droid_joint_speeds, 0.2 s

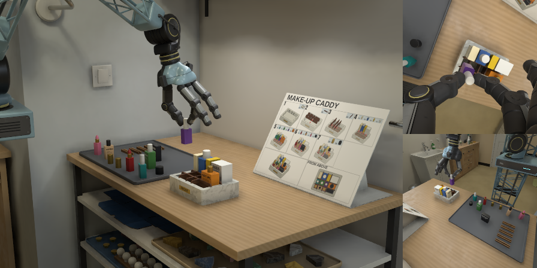R joints 84 47 76 121 -66 49 91, 596 -260 223, 23 -6 -97, 44 -88 16, 11, tips 0 -19 176, 30 96 175, 0 15 178, -30 98 176. Torso joints 531. Camera -156 -1680 544, 48 85 -22, 87 -50 -1

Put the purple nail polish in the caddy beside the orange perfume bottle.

[0.11, 0.21, -0.20, -0.29, -0.06, -0.01, -0.30, 1.00, 0.000, 0.000, 0.000, 0.000, 0.000, 0.000, 0.000, 0.000, 0.000, 0.000, 0.000, 0.000, 0.004]
